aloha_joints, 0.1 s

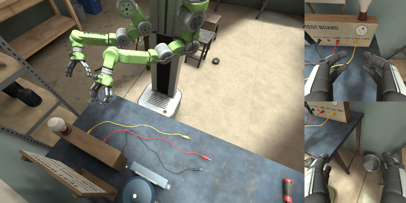R joints 55 -36 92 47 87 -111 53, 470 -415 900, 71 34 -62, 42 -91 0, 126, tips 18 -74 147, 18 74 147, -18 74 147, -18 -74 147. L joints -42 -8 82 38 -9 -86 156, 608 -99 968, 79 1 -62, 1 -100 0, 35, tips 18 26 147, 18 -26 147, -18 -26 146, -18 26 146. Torso joints 635. Base. Camera 844 367 1594, -48 -27 -84, -44 89 -3
[-0.735, -0.146, 1.433, 0.671, -0.159, -1.497, 2.726, 0.28, 0.018, 0.026, 0.147, 0.018, -0.026, 0.147, -0.018, -0.026, 0.146, -0.018, 0.026, 0.146, 0.962, -0.622, 1.601, 0.828, 1.513, -1.933, 0.918, 1.00, 0.018, -0.074, 0.147, 0.018, 0.074, 0.147, -0.018, 0.074, 0.147, -0.018, -0.074, 0.147, 0.635, 0.000, 0.000, 0.000]

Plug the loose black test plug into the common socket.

[-0.728, -0.153, 1.437, 0.676, -0.154, -1.493, 2.721, 0.28, 0.018, 0.026, 0.147, 0.018, -0.026, 0.147, -0.018, -0.026, 0.146, -0.018, 0.026, 0.147, 0.955, -0.632, 1.605, 0.837, 1.507, -1.928, 0.921, 1.00, 0.018, -0.074, 0.147, 0.018, 0.074, 0.147, -0.018, 0.074, 0.147, -0.018, -0.074, 0.147, 0.635, 0.002, 0.006, 0.006]
